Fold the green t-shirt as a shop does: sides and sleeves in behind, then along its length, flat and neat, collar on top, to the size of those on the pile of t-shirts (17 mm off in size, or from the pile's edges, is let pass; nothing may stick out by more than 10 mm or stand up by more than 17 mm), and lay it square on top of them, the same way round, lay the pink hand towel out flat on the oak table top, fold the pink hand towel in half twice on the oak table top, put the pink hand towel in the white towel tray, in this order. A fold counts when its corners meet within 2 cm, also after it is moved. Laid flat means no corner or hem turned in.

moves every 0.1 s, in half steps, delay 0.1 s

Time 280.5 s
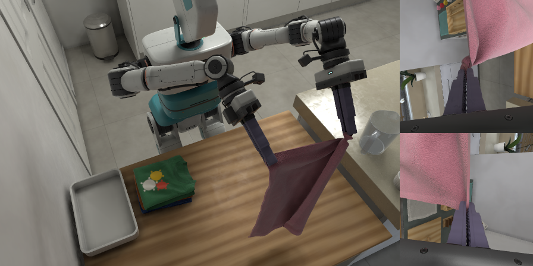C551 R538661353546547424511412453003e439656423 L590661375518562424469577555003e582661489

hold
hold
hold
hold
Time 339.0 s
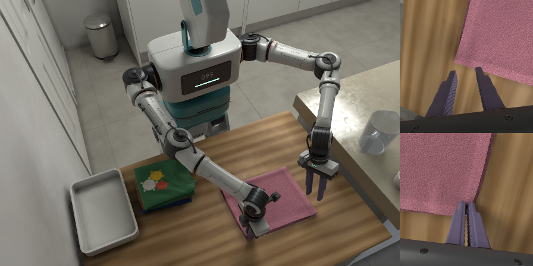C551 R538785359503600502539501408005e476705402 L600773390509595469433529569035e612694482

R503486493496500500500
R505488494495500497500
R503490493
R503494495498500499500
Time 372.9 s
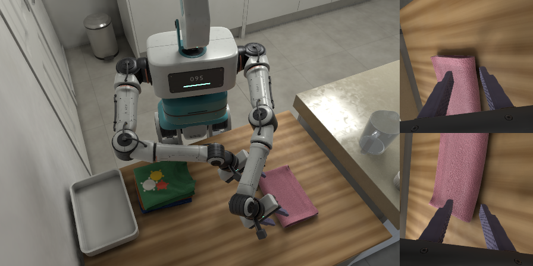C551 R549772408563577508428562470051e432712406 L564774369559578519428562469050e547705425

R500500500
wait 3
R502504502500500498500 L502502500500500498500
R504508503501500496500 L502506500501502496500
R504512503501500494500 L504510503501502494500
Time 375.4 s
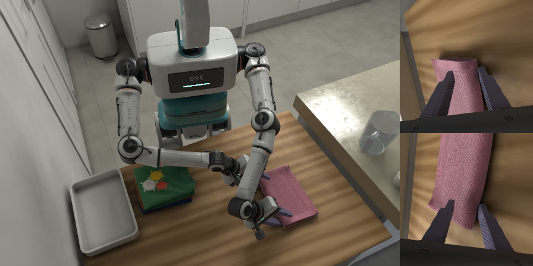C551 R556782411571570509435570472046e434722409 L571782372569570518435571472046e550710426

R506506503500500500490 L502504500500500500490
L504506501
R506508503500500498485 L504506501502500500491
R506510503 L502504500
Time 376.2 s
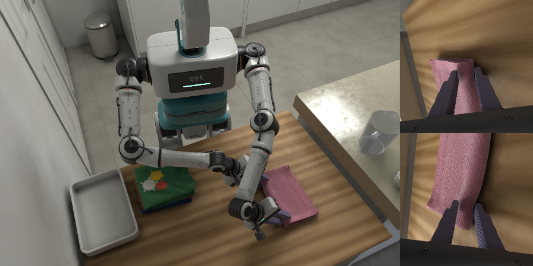C551 R556783412572569509435571472031e434723409 L571783372569570518435571473031e549711426

hold
R500500500 L500502500
hold
R498502500500500500495 L500502500500500500495
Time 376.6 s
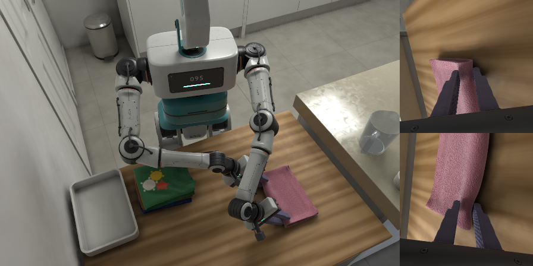C551 R556784412572569509435571472026e434723409 L571784372569570518435571473026e549711426

hold
hold
hold
R500500500500500500495 L498500500500500500495
L498502500
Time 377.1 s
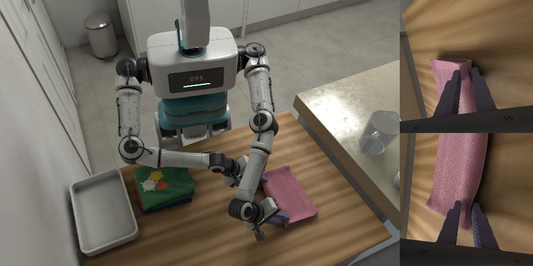C551 R556784412572569509435571472021e434723409 L571784372569570518435571473021e549711426

hold
hold
R500502500500500500495 L500500500500500500493
hold
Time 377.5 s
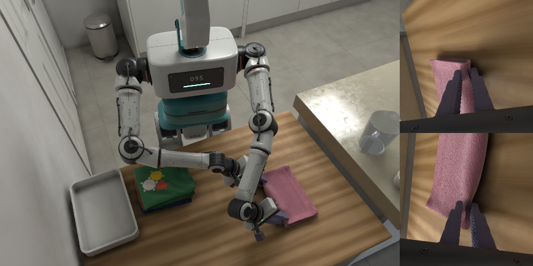C551 R556784412572569509435571472016e434723409 L571784372569570518435571473017e548711426

R498502500500500500494 L500502500500500500493
R498500500500500500494 L500502500500500500493
hold
hold
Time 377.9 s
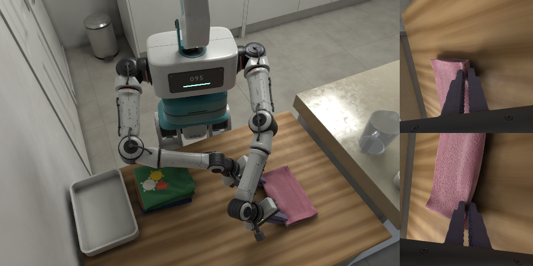C551 R556784411572569509435571472008e434723409 L571784372569570518435571473008e548712426

R500502500
hold
hold
hold
R500500500
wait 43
R500494500500500502500 L500494500498500502500
R502486502499500504500 L502484500
R503474505497500504500 L504474501497500504500
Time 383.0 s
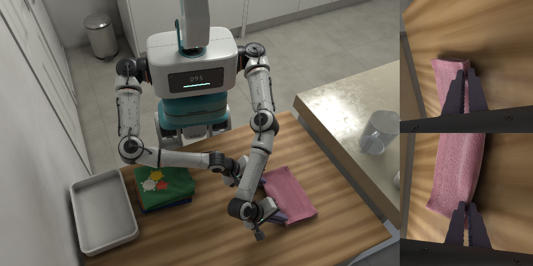C551 R556783411571570509434570472007e434723409 L571783372568571518434570472007e549711426

R505468505497500506500 L506468503497500506500
R507462505496500510500e520458491 L507462505496500510500
R507462507496500511500 L509460506496500511500
R509460508496500513500 L511460508494500513500
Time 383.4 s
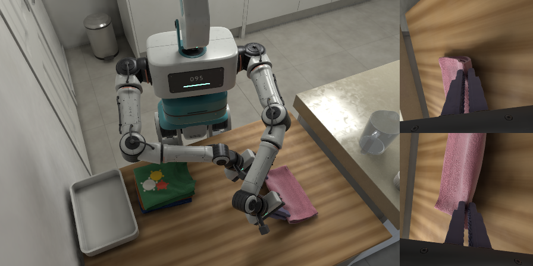C551 R557776412567574507431566471007e436717408 L572776373564575516431566471007e558703426

R510460510496500513500 L510460510494500513500
R510460510494500513500 L513460508494500513500
R509462508494500513500 L511460506496500513500
R509460508494500513500 L511460506496500513500
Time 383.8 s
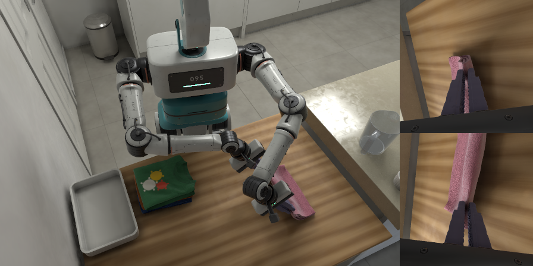C551 R559767414560580503425558468007e443708407 L574767375557581512425557468007e571695429

R511460508493500515500 L511460508493500515500
R509460508493500515500 L511462508493500515500
R507460507493500515500 L509462508493500515500
R503460505493500515500 L505460505493500515500
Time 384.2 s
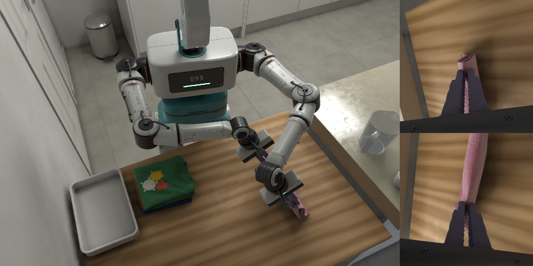C551 R561759416551586499419548466007e451699409 L577759376548588508419547466007e581688434

R501460504493500515500 L501458504493500515500
R495460503494500513500 L496458501494500513500
R492458501494500513500 L492460499494500513500
R488460498494500513500 L490462498496500513500
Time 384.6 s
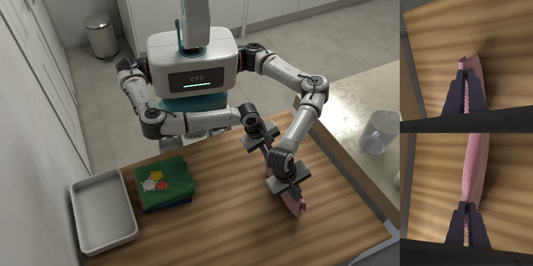C551 R561750416542591495414537464007e457690411 L576750377538592503414537464007e588684439

R488464498494500513500 L490466498496500511500
R490472498496500510500 L490472498496500510500
R494480499499500506500 L492480497497500506500
R496490499499500504500 L498490498497500504500
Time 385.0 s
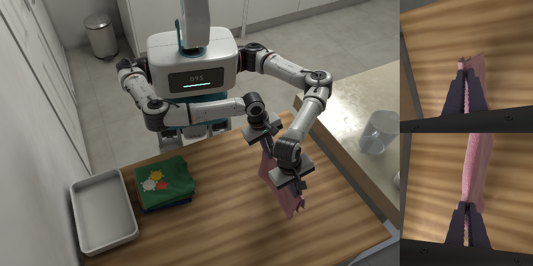C551 R558743416534594491412529463007e461683414 L574743377531595500412528463007e590681442

L500498500
hold
hold
hold
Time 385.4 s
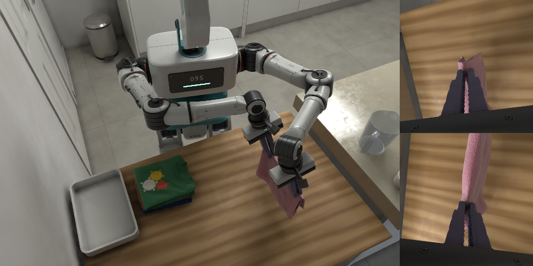C551 R558742416533594491411528463007e461682414 L574742377530596499411527463007e591680442

hold
hold
hold
hold
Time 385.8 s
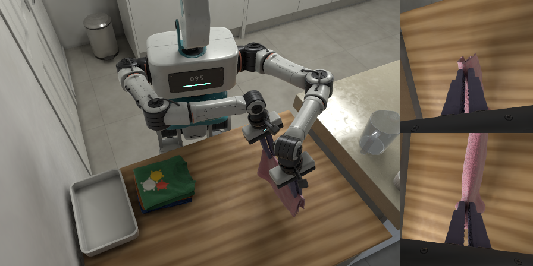C551 R558742416533594491411528463007e461682414 L574742377530595499411527463007e591680442

hold
hold
hold
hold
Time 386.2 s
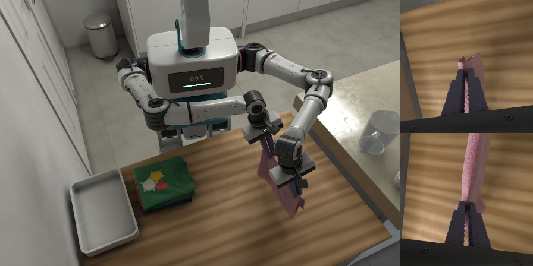C551 R558742416533594491411528463007e461682414 L574742377530595499411527463007e591680442

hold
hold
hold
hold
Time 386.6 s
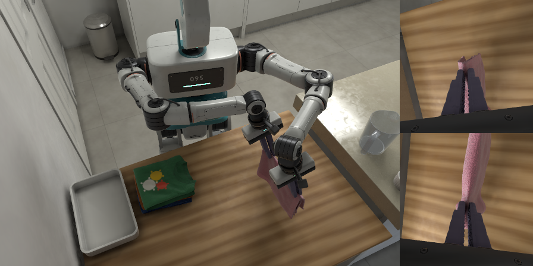C551 R558742416533594491411528463007e461682414 L574742377530595499411527463007e591680442

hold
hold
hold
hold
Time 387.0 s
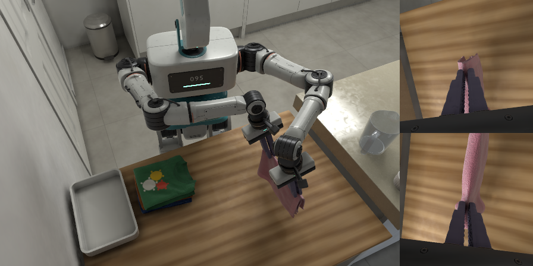C551 R558742416533594491411528463007e461682414 L574742377530595499411527463007e591680442

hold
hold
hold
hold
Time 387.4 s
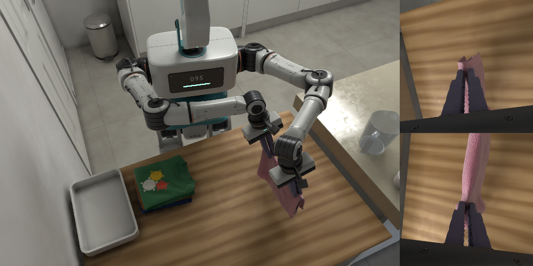C551 R558742416533594491411528463007e461682414 L574742377530595499411527463007e591680442

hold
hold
R498492500498500502500 L498492498498500502500
R494484499496500501500 L494482497496500501500
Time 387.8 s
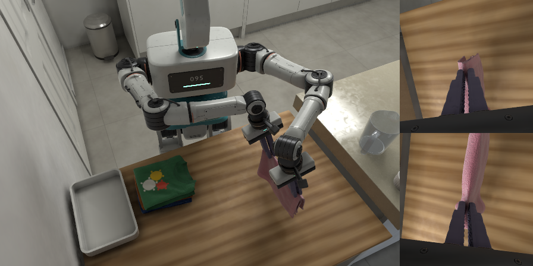C551 R558742416533594491411527463007e461682415 L574742376529596499411527463007e591680442

R490472498496500501500 L490472498491502503500
R486464498493502503500 L488464498489502504500
R482458497491502503500 L487458496489502506500
R482456497491502503500 L487456496487502506500
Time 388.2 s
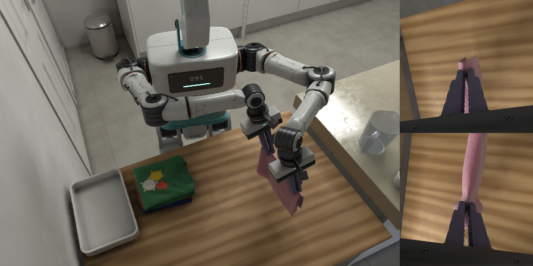C551 R556735415532594486411525462007e460679415 L572735376527596493410523462007e593678444

R483454495491502505500 L485454495485502506500e509478516
R483454495491500505500 L485454495487502506500e507474517
R482456497493500503500 L486456498489502506500e507482515
R484460497493502503500 L488462498489500504500
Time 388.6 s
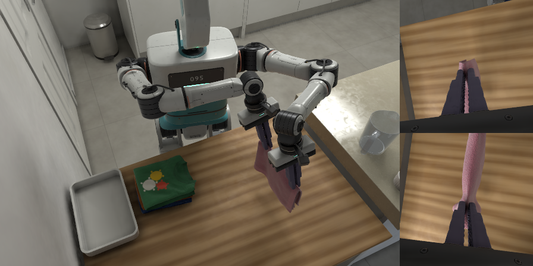C551 R552724414530593480410520462007e458670417 L568724375522596482409514462007e595673448

R488470498493502503500 L490470496491500503500
R492480499 L494478497493502503500
R496490499498500502500 L496490497
hold
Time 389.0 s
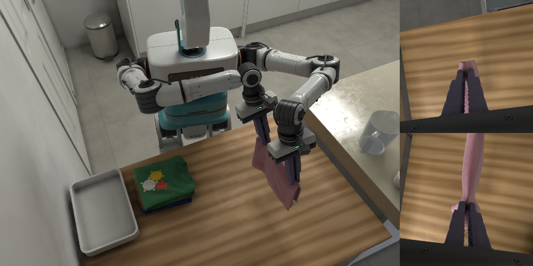C551 R550720413528593476409518462007e457667418 L567719375520595478408511462007e596671450

hold
hold
hold
B491500500
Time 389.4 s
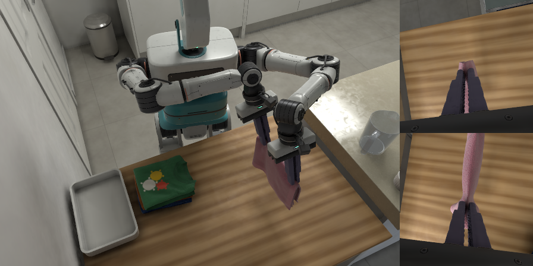C551 R550720413528593476409517462007e457667418 L567719375520595478408511462007e595671450

B476500500
B463500500
L499494508496500499500 B458500500
B462500500
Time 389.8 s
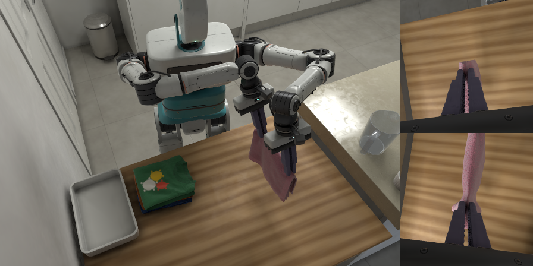C551 R548720425528593476409518462007e456667427 L565719386520595478408511462007e594671458

B476500499
B492500497
R499502494 B501500491
B503500481
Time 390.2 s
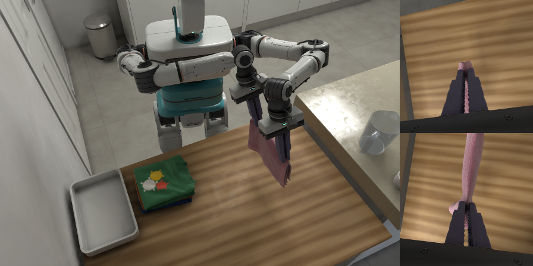C551 R546720433528593475409517462007e454667438 L562719394520595477408510462007e592671469

B501500470
R498498502 L498498500 B500500459
L498500498 B500500449
B500500441
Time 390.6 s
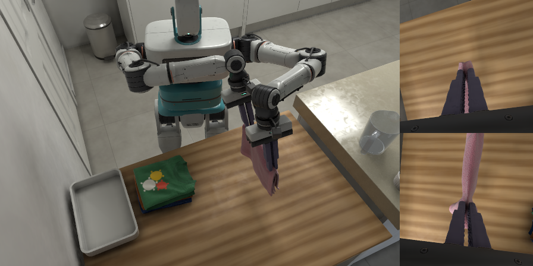C551 R536720426525593473406517472007e446667440 L549719386518595475405510472007e587671459

R498500500 L498500498 B499500435
B499500429
L498498500 B500500425
R498500500 B500500422
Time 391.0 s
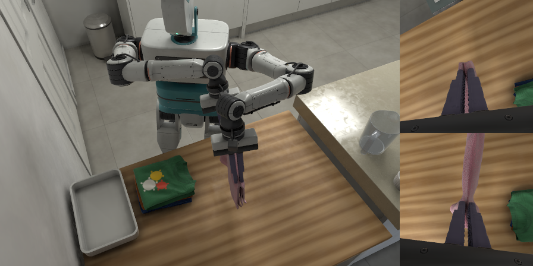C551 R515720417519593468402517491006e431667448 L519719375512595472401510492006e572671440

B500500421
L498500500 B500500421
B500500424
L500500500 B500500427
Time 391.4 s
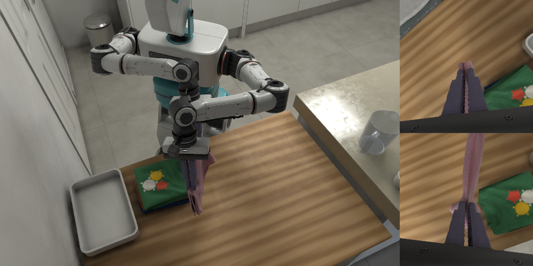C551 R488720412511593465403517515006e414667462 L482719370505595470402511515006e549671420

B500500432
B500500439
L502500499 B500500447
L502500499500502500490 B500500456
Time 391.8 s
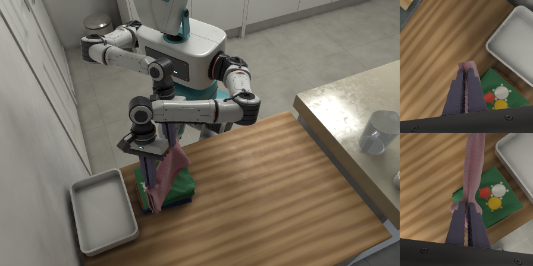C551 R466720413504593463407518534006e402667477 L452719373500595469407511534006e526671409

B500500465
L503500500501500502500 B500500476
R503500500 B500500487
R504500499 L504500499
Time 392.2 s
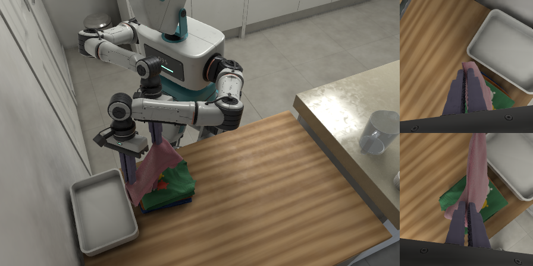C551 R455720415501593463411518542006e398667486 L438719376496595470411510543004e514671404

L502500499500500500500
hold
L500500500
hold
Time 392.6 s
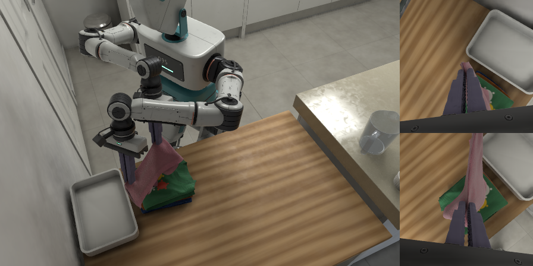C551 R456720414500593463411517543006e398667487 L438719376496595470410510543004e513671404

hold
hold
hold
hold
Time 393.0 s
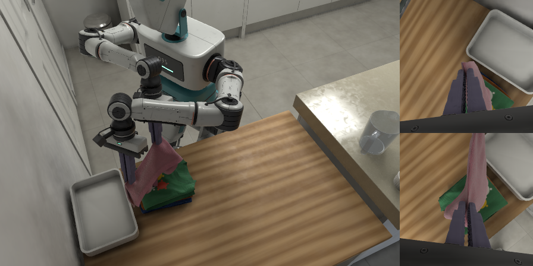C551 R456720414500593463411517543006e398667487 L438719376496595470410510543004e513671404

hold
hold
hold
hold
